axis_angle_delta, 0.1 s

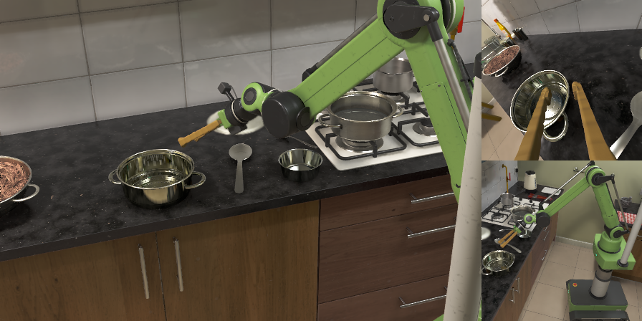R 908 209 135, 69 44 -58, 42 -89 -17, 45. Camera -543 923 989, 74 -44 -50, -53 -85 -4

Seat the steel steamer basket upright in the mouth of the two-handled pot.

position: 0.3 0.2 -0.3
